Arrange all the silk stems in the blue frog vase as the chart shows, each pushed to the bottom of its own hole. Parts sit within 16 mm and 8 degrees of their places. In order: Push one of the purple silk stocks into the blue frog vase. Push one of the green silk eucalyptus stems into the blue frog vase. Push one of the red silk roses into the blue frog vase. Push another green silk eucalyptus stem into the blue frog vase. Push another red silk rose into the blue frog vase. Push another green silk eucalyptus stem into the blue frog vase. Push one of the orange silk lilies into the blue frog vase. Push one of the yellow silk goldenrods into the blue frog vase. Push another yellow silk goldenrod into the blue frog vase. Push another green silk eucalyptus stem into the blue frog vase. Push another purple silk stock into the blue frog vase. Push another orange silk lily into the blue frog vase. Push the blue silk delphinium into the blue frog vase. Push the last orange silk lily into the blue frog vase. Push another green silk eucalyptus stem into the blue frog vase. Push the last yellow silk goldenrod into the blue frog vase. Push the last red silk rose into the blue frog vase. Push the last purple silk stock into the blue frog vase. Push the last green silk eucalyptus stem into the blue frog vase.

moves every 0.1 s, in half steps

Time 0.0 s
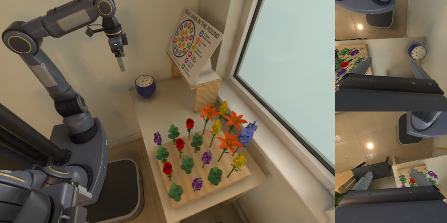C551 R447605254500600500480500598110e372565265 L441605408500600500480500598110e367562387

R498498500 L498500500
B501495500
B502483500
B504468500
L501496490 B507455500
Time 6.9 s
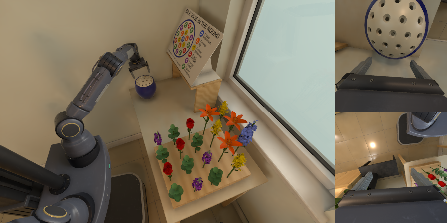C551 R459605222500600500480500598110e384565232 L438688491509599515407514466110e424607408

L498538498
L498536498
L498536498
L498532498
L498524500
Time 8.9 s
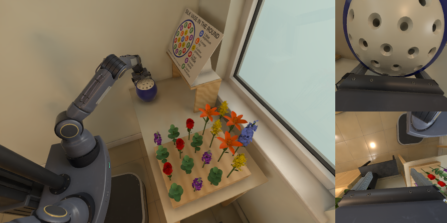C551 R459605222500600500480500598110e384565232 L442701481509598516407514466110e430606402

L509498478
L507498482
L505498484
hold
hold
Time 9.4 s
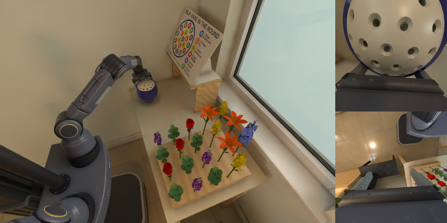C551 R459605222500600500480500598110e384565232 L443701478509598516407514466110e430605401

hold
L500490496
L498480502
L498466506
L496454506
L496440502
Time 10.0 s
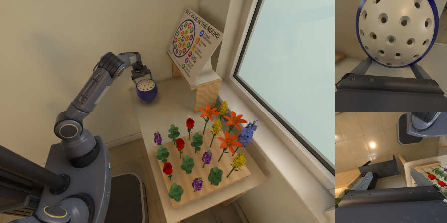C551 R459605222500600500480500598110e384565232 L442693479509598515407514466110e429603400

L498426500
L498422500
L498428500e493478486
L500446498
L500462492502502500460
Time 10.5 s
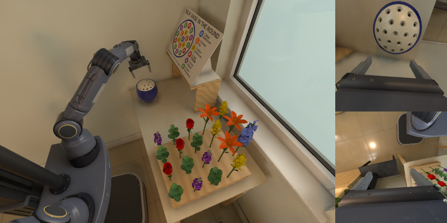C551 R459605222500600500480500598110e384565232 L442676479509598515407514466110e426596396

L501476482506506498460
L504484468510512499460
L505490452514518497500
L507492438518522497500
L512494431522526497460
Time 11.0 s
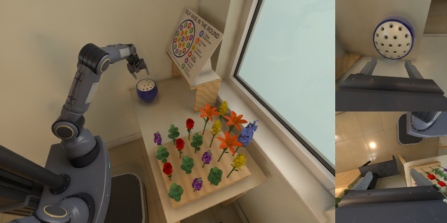C551 R459605222500600500480500598110e384565232 L444672467515595526403519483073e422584385

L512498427522528497460
L514500427522528495460
L514502429522528495460
L516502429522528495460
L516504431520528495500
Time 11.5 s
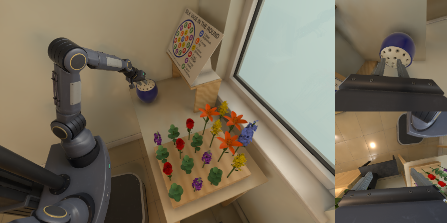C551 R459605222500600500480500598110e384565232 L449673448528587540404524514030e409571371

L518506431518530497500
L518508431518530497500
L518508431518530495500
L518510433518532493500
L518510435518532495500
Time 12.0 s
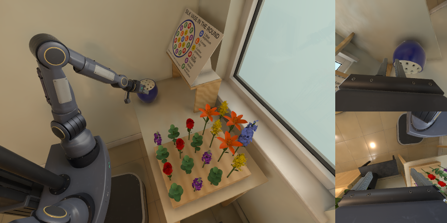C551 R459605222500600500480500598110e384565232 L454676429544578544414523546021e395567371

L518510435516532495500
L520512435514532495500
L517512437514532495500
L518512435514534493500
L518510435512534493500
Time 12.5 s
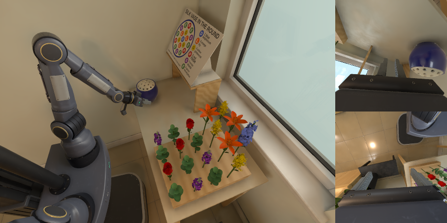C551 R459605222500600500480500598110e384565232 L459679411561569539433518572021e392567377

L516510435510534495500
L513512437508534494500
L513512439508536492500
L511510439508536492500
L509508440508534494500
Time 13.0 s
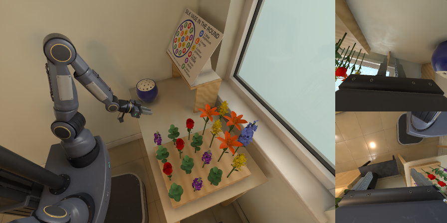C551 R459605222500600500480500598110e384565232 L463682394575562522462514591021e398570380

L509508442508536494500
L507508442506536494500
L503508440506536494500
L501506440506536492500
L499506440504536492500
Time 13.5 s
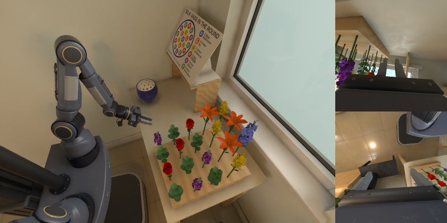C551 R459605222500600500480500598110e384565232 L465684378582557499495508600021e405573382

L499506440504536494500
L497504440504536494500
L495504442504534492500
L493504442504534492500
L493504442504534494500
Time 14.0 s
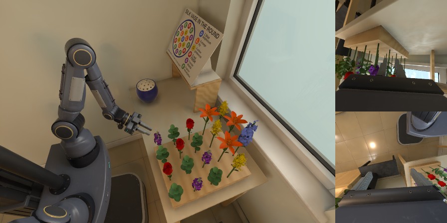C551 R459605222500600500480500598110e384565232 L464686362581553474528503596021e411577384

L493504446502532494500
L492504456502524494500
L492502466502518496500
L493502476500514496500
L495502486500508498500
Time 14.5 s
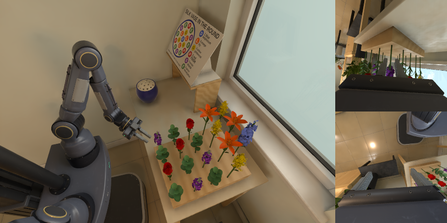C551 R459605222500600500480500598110e384565232 L463687352577550460546500589021e416580385

L496500494
L498498498500502500500
hold
hold
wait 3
L498500500
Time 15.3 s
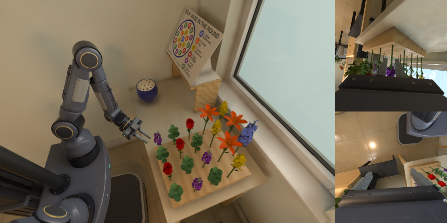C551 R459605222500600500480500598110e384565232 L463687351576550459547500588021e416580385

hold
hold
hold
L502504498
L506508496
L516516493e533518488
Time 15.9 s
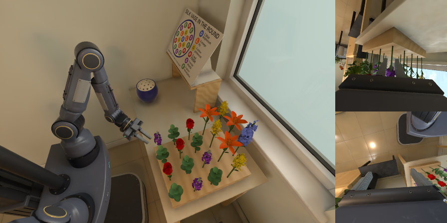C551 R459605222500600500480500598110e384565232 L463688351576550459547500588021e418581384

L525524489
L531526486
L535526484
L535524482
L533520484
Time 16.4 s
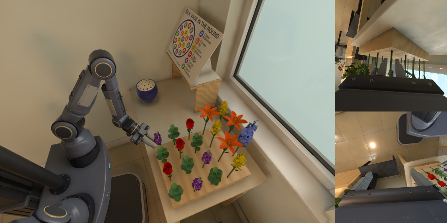C551 R459605222500600500480500598110e384565232 L472695347576550459547500588021e430589380

L529514486
L521508489500498500479
L512504493
L508502494
hold
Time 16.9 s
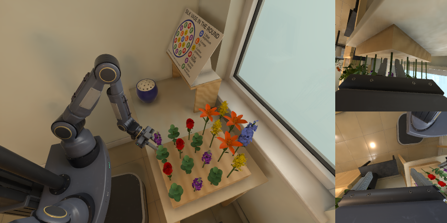C551 R459605222500600500480500598110e384565232 L478698344577550460546500589017e434591378

hold
hold
hold
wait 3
L498496500
L498488500
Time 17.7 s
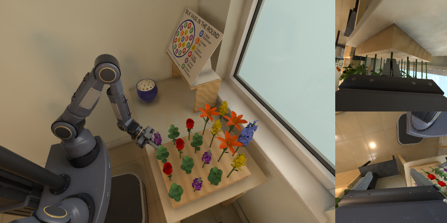C551 R459605222500600500480500598110e384565232 L478698344577550460546500589005e434591377

L498476500
L498458500
L498444500
L498440500
L498448502
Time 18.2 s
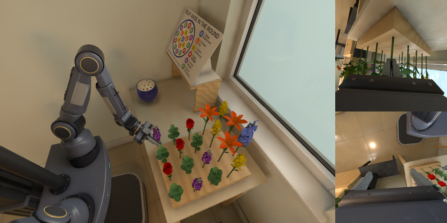C551 R459605222500600500480500598110e384565232 L478685344577550460546500589005e422581378

L498464508500498500500
L499478518500492502500
L500484536500484504500
L499488554500478506500
L498490570500472508500
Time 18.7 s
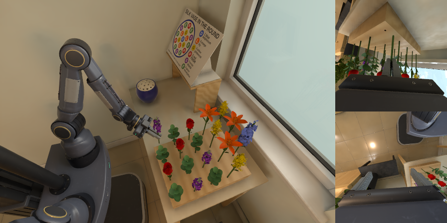C551 R459605222500600500480500598110e384565232 L478680353579553470534502594005e411575379

L498490578499468510500
L498490582499464510500
L497490584499464510500
L497490586499466512500
L497490588497466512500
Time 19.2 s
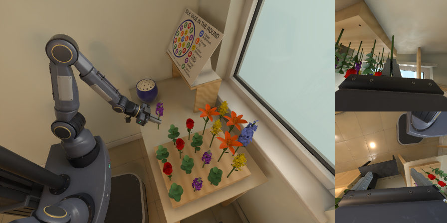C551 R459605222500600500480500598110e384565232 L478678376579561495502505600005e400571380

L495490586497466510500
L493490588497466510500
L491488588497466512500
L489486592495464512500
L489484590495466510500
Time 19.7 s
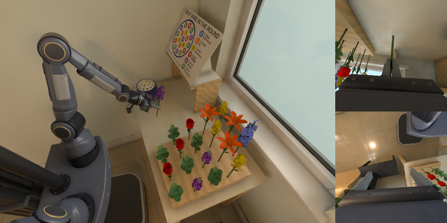C551 R459605222500600500480500598110e384565232 L477675400570569517469508595005e394569380

L487484593495466510500
L483482595493466512500
L481478595493466510500
L477476595493466510500
L473476599491466510500
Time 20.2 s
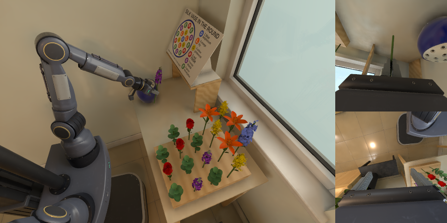C551 R459605222500600500480500598110e384565232 L472670427555577532440509580005e392568380

L469474600492466508500
L465472598492466508500
L463472596492468508500e503506516
L459470596492468506500
L455470594492470506500
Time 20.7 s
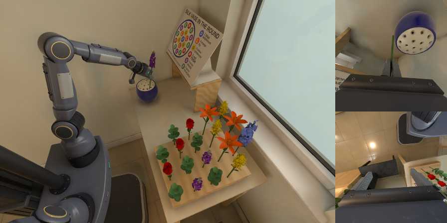C551 R459605222500600500480500598110e384565232 L462662453538584539418510557005e393570383

L455472590492472504500
L455476584494474504500
L456480576496478504500
L463484562496482502500
L469488546498486500500
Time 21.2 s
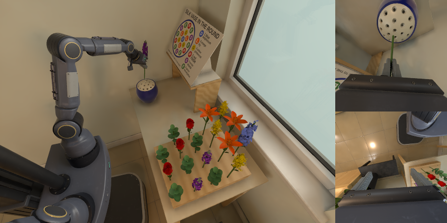C551 R459605222500600500480500598110e384565232 L451657474527587541408511537005e397574389

L478492529500490500500
L487494517
L494496508500498500500
L496498502
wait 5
L498496498
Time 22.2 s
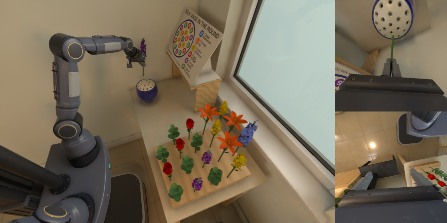C551 R459605222500600500480500598110e384565232 L449656478525587542407511534005e398575391

hold
hold
hold
L502504506
L507512514
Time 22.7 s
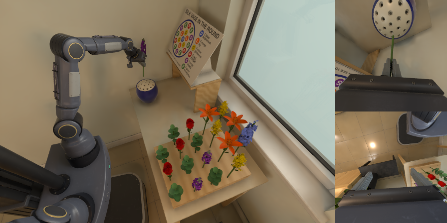C551 R459605222500600500480500598110e384565232 L449657479525587542407511534005e398575391

L513526525500500502500
L516536533
L518538535
L514532531502500500500
L509524521
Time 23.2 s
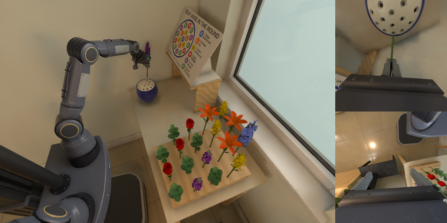C551 R459605222500600500480500598110e384565232 L454667487524588542406509534005e406583398

L505512510
L502504504
L500500500
hold
hold
L498500498500502500500
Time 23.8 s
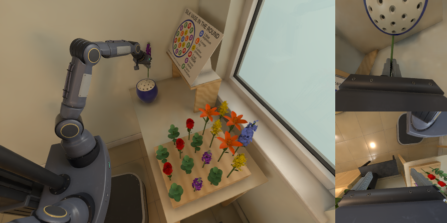C551 R459605222500600500480500598110e384565232 L455668488524587542407509534005e408585400

L496504496
L496506494
L496506494
L496508492
L497512490498500502500
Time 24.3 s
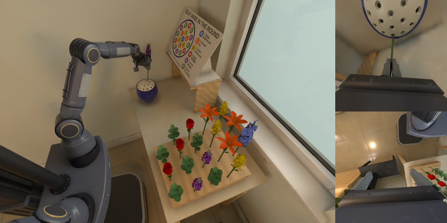C551 R459605222500600500480500598110e384565232 L454671487524588542407509535005e407585400

L497516488
L497520486496500500500
L497522486496500500500
L495524486
L495520484498500500500
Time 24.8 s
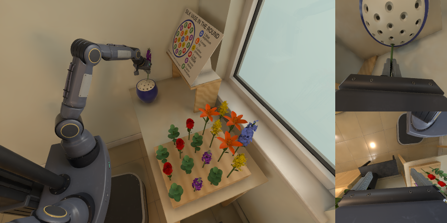C551 R459605222500600500480500598110e384565232 L454677483523589539407509535005e408585400

L495516486
L497512490
L498510492
L498506494
L498502496
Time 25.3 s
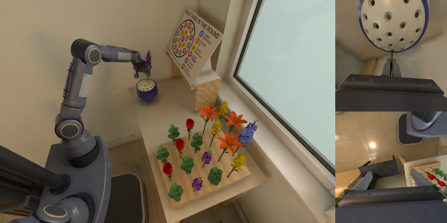C551 R459605222500600500480500598110e384565232 L453680481524589539407510535005e408585400

hold
hold
L498498498500500500516
hold
L498498500
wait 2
L498496498
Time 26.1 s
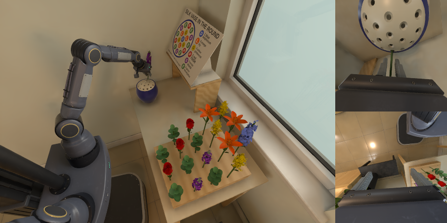C551 R459605222500600500480500598110e384565232 L453680481523589539407510535021e408585400

L494490492
L493484486
L489474473
L488466459500502500500
L497464440504510496500
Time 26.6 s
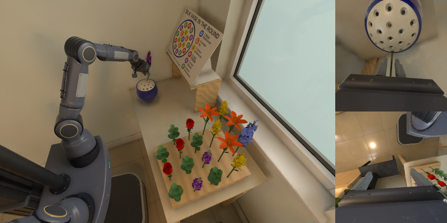C551 R459605222500600500480500598110e384565232 L451675476524589539407510535021e405580395

L512474425506518494500
L525484411508524492500
L533494404509526490500
L535502402509528490500
L537510402509530490500
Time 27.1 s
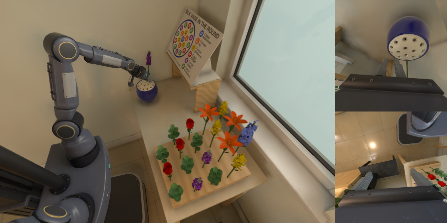C551 R459605222500600500480500598110e384565232 L458672452539584539418513555021e395572386

L537516402511530491500
L535520404511528491500
L533522404509528490500
L531524402509530490500
L529526401511530491500
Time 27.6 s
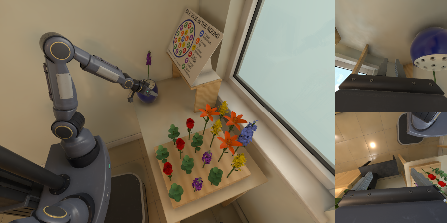C551 R459605222500600500480500598110e384565232 L468677426556576533437513577021e394570383

L527528399511528491500
L525528399509528488500
L523528401509528488500
L523530403509528490500
L523528401509528490500
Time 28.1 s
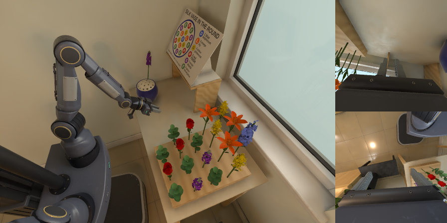C551 R459605222500600500480500598110e384565232 L476686399570567523461510592021e406573380

L521524399509530488500
L521522399509530486500
L523520401507530486500
L525518399509530488500
L527516405509528488500
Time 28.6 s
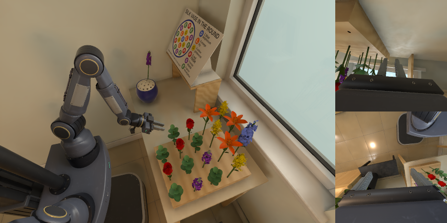C551 R459605222500600500480500598110e384565232 L482692371581558507488505599021e424581373

L527510415507524488500
L522506433505518490500
L519502447502514492500
L512500467502510494500
L507500480502506496500
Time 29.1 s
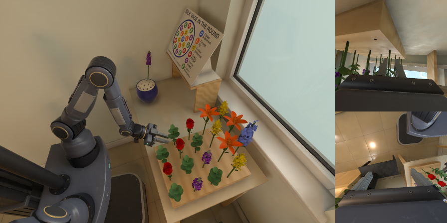C551 R459605222500600500480500598110e384565232 L488694354586551496505500600021e433586365

L503500490500504498500
hold
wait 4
L498500502
hold
hold
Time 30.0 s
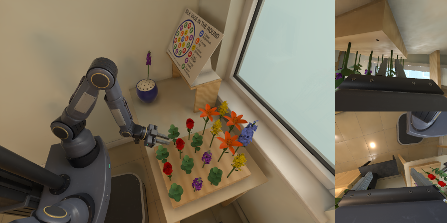C551 R459605222500600500480500598110e384565232 L489694353586550494506500600021e434587365

hold
L504502500
L512508501
L524512501
L532514500
L534512500
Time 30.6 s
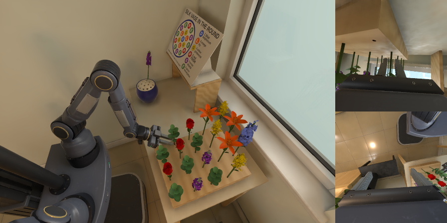C551 R459605222500600500480500598110e384565232 L494697353586550494506500600021e437590365

L530506500500500500479
L520502499
L510500499
L504500500
hold
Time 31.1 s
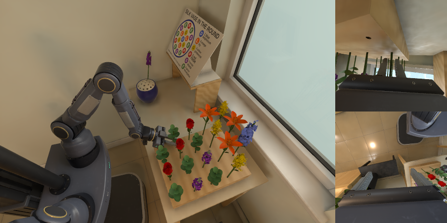C551 R459605222500600500480500598110e384565232 L500698353586550494506500600021e438591364

hold
hold
hold
hold
hold
L498496502
